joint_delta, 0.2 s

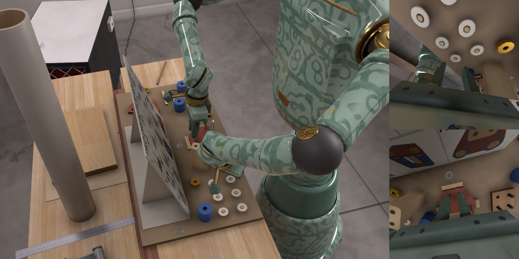R joints 80 23 -109 101 -137 83 -113, 410 -80 68, 11 -1 -99, -9 -100 0, 20. L joints 85 32 -119 94 129 -63 106, 363 116 62, -34 -29 -89, 64 -77 0, 39. Torso joints 443. Base. Camera 679 791 959, -21 -68 -70, -94 33 -3

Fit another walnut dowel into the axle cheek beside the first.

R520574497554534500469500 L500500500501499500501500 B500500500
